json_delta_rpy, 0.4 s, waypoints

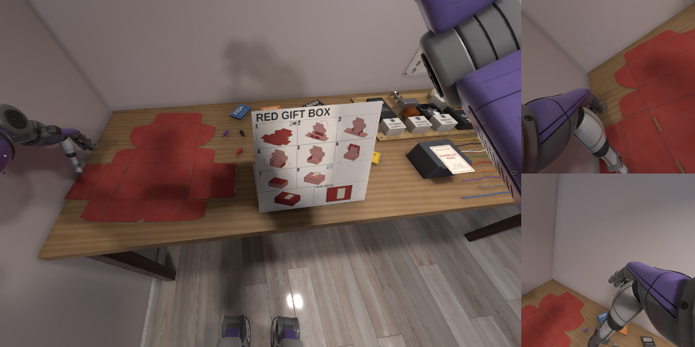R 524 85 513, 14 34 -93, 95 23 22, 96, tips 15 -12 123, 21 106 124, 4 106 125, -13 107 122. L 514 576 80, -13 -3 -99, -96 -26 14, 96, tips 15 12 123, 21 -106 124, 4 -106 125, -13 -107 122. Base. Head 1 54. Camera 123 2 557, 58 1 -81, 2 -100 0

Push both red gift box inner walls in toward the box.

{"right": {"position": {"x": -27.7, "y": 92.6, "z": -136.9}, "rotation": {"roll": -18.5, "pitch": 15.2, "yaw": -11.3}, "thumb": {"thumb_x": -0.2, "thumb_y": 0.1, "thumb_z": 0.0}, "index": {"index_x": 0.0, "index_y": -0.1, "index_z": 0.0}, "middle": {"middle_x": 0.0, "middle_y": -0.1, "middle_z": 0.0}, "ring": {"ring_x": 0.0, "ring_y": -0.1, "ring_z": 0.0}}, "left": {"position": {"x": -0.1, "y": -0.5, "z": 0.9}, "rotation": {"roll": 0.0, "pitch": -0.1, "yaw": 0.0}}, "base": {"forward": -0.1, "left": -0.2, "turn_left": 0.0}}
